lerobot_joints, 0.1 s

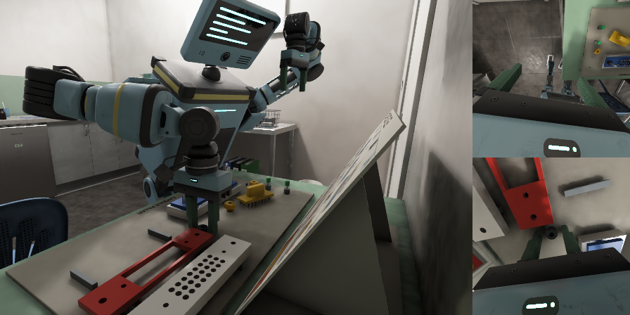R joints 133 58 -111 102 -84 79 -63, 512 -339 23, 0 0 -100, -97 -26 -1, 40. L joints 160 41 -87 109 -50 107 -105, 371 177 322, 0 0 -100, 0 -100 0, 110. Torso joints 379. Base. Camera 898 -627 282, -69 69 -23, 70 71 2
{"right_j1.pos": 133.3, "right_j2.pos": 58.1, "right_j3.pos": -111.3, "right_j4.pos": 101.9, "right_j5.pos": -84.5, "right_j6.pos": 79.3, "right_j7.pos": -63.3, "right_grip.pos": 36, "left_j1.pos": 159.9, "left_j2.pos": 41.3, "left_j3.pos": -86.8, "left_j4.pos": 108.9, "left_j5.pos": -49.8, "left_j6.pos": 106.8, "left_j7.pos": -105.3, "left_grip.pos": 100, "t1.pos": 379.3, "forward.pos": 0.0, "left.pos": 0.0, "turn_left.pos": 0.0}

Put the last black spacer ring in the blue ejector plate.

{"right_j1.pos": 133.3, "right_j2.pos": 58.1, "right_j3.pos": -111.3, "right_j4.pos": 101.9, "right_j5.pos": -84.5, "right_j6.pos": 79.3, "right_j7.pos": -63.3, "right_grip.pos": 0, "left_j1.pos": 159.9, "left_j2.pos": 41.3, "left_j3.pos": -86.8, "left_j4.pos": 108.9, "left_j5.pos": -49.8, "left_j6.pos": 106.8, "left_j7.pos": -105.3, "left_grip.pos": 100, "t1.pos": 379.2, "forward.pos": 0.0, "left.pos": 0.0, "turn_left.pos": 0.0}
